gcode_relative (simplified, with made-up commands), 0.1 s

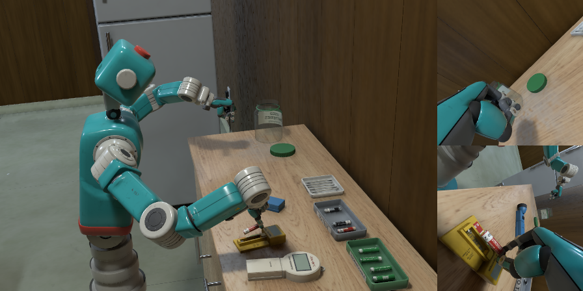R 372 -289 50, 30 2 -96, -6 100 0, 1, tips 10 22 82, 11 37 83, 4 29 42, -7 28 38, -14 27 34. L 399 200 119, 32 -5 -95, -94 -17 -31, 0, tips 14 -29 53, 12 -31 82, 4 -29 49, -6 -26 44, -15 -26 39. Camera 175 -1256 660, 11 91 -39, 99 -15 -7

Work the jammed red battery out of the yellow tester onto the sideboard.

T1 G91 G1 X2.2 Y8.5 Z7.6 A0.4 B0.4 C-1.8 S0.0
